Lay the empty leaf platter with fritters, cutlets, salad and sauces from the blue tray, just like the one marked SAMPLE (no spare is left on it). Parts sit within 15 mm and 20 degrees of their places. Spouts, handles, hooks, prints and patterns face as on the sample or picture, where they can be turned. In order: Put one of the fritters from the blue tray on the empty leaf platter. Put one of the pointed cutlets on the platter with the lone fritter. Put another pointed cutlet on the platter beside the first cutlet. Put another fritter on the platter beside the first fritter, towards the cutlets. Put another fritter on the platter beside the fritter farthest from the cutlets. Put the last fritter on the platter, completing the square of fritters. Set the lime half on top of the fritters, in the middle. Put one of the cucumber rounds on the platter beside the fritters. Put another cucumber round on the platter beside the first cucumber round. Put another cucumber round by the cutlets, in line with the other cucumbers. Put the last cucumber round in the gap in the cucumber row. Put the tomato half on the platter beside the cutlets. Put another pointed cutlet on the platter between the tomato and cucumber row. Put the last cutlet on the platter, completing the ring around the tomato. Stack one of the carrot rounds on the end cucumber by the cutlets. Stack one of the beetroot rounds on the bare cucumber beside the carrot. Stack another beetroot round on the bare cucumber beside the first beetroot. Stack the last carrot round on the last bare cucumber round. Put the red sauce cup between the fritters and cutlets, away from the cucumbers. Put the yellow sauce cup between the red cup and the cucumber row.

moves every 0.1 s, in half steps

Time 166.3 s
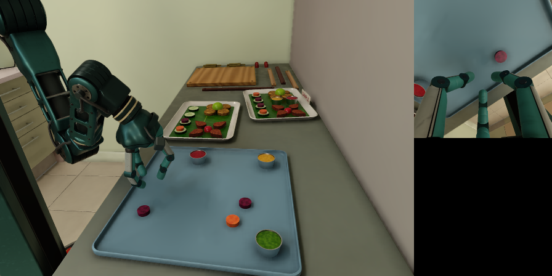C528 R461592380500600501401500487037t500473652i523513652m477513652e411582409

R491512422498516500500
R495516454498510500500
R499514478
R499510492
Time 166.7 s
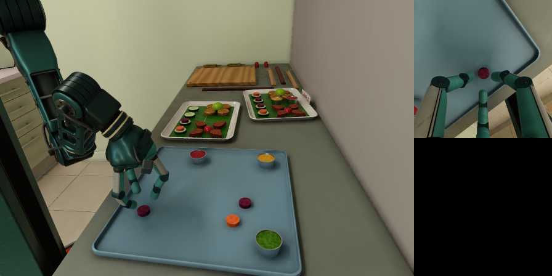C528 R460595369500600501400500495037t500473652i523513652m477513652e410581405

R500504498
hold
hold
hold
R500514500
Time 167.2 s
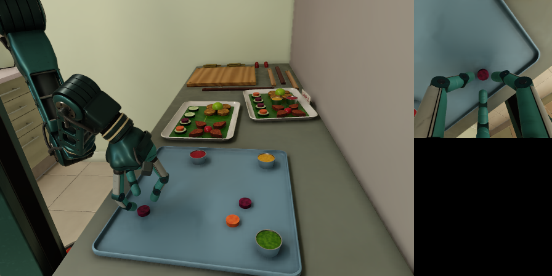C528 R460596368500600500400500495037t500473652i523513652m477513652e410581405

R500528500
R500534502
R500528502
R500522500
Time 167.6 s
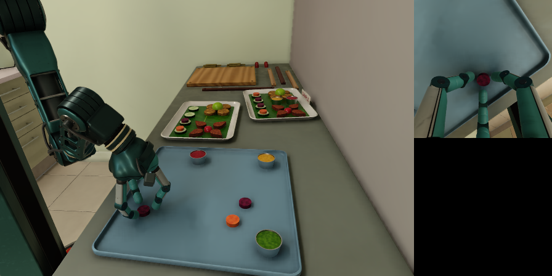C528 R460602369500600500400500495037t500473652i523513652m477513652e408583408

R500514500t500503500i498499500m502499500
R498508500t500505500i496498500m504498500
Rt500505500
R500500500t500505500i496498500m504498500
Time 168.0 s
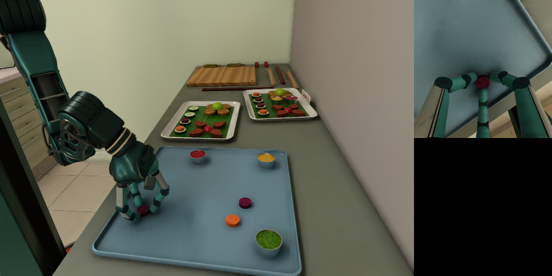C528 R460603369500600500400500495029t500478652i520512652m480512652e407583409

Rt500505500i496498500m504498500
Rt500505500i496498500m504498500
Rt500501500i499500500m501499500
Rt500503498i495497497m505497497
R500500500t500505497i493496496m507496496
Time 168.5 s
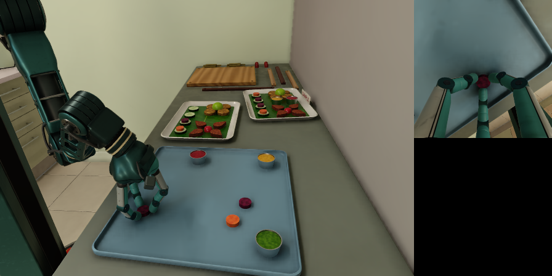C528 R460603369500600500400500495024t500480652i518510652m482510652e407583409

R500492500
R500478502
R503460514500498500500
R504448534500494500500
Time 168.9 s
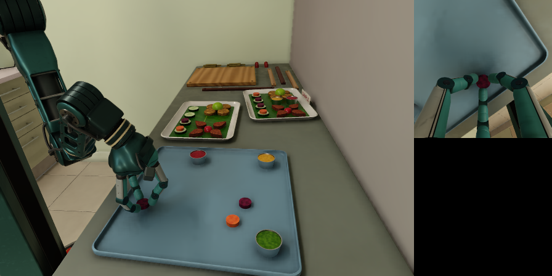C528 R460598370500600500400500494024t500481652i518510652m482510652e408582408

R511452571500486500500
R515466605500480500500
R517484629500476500500
R517494635500474500500
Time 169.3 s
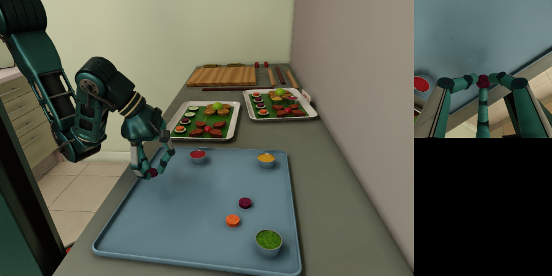C528 R463592392501600499402500480024t500481652i518510652m482510652e411583413

R517500637502472502500
R519502635502472502500
R519502635502472500500
R519500635502474500500
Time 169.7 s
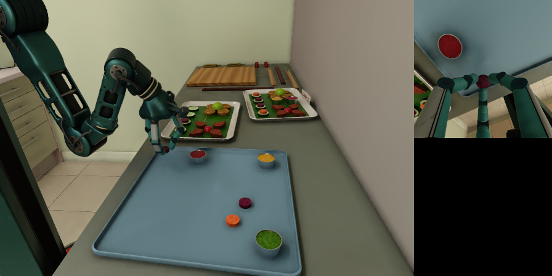C528 R467592420500600499408500461024t500481652i518510652m482510652e411585424

R519500637502474500500
R519500637502472500500
R519500635502472500500
R519500635502474498500
